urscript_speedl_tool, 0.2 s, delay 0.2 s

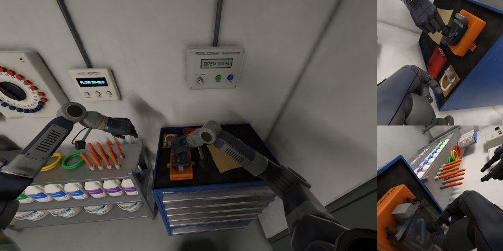R -42 490 405, -3 91 42, -100 0 -7, 1, tips 14 35 124, 16 57 125, 6 44 66, -10 40 59, -21 40 53. L -289 423 450, -3 89 45, -100 0 -7, 27, tips 15 -17 124, 15 -76 125, 6 -44 74, -10 -40 67, -21 -39 60. Base. Camera 597, 0 62 79, 100 0 0

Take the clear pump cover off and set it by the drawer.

speedl(in_tool([0.002, -0.101, -0.065, 0.00, 0.00, 0.00]), a=5) # right
rq_move(255) # right
set_thumb([-0.005, -0.033, 0.018]) # right
set_index([-0.009, 0.030, 0.025]) # right
set_middle([0.000, 0.005, -0.005]) # right
set_ring([0.000, 0.000, 0.000]) # right
set_little([-0.001, 0.003, -0.005]) # right
speedl(in_tool([0.000, 0.000, 0.000, 0.00, 0.00, 0.00]), a=5) # left
rq_move(182) # left
set_thumb([0.000, 0.000, 0.000]) # left
set_index([0.000, 0.000, 0.000]) # left
set_middle([0.000, 0.000, 0.000]) # left
set_ring([0.000, 0.000, 0.000]) # left
set_little([0.000, 0.000, 0.000]) # left
set_base([0.000, 0.000, 0.00])
